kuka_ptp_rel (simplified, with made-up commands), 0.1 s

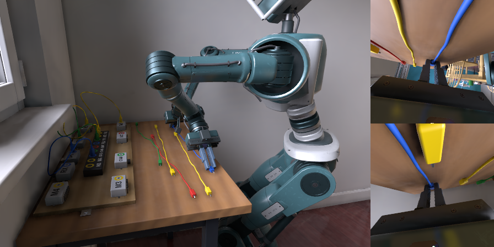R joints 94 -2 -130 85 65 -90 -35, 509 -93 775, 49 -58 -65, 77 64 0, 11. L joints 92 31 -132 121 101 -94 35, 215 259 775, -49 60 -64, -78 -63 0, 12. Torso joints 316. Base. Camera 23 972 1155, 35 -89 -30, -93 -37 0

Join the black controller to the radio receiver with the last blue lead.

R: GRIP(0.0)
L: GRIP(0.0)
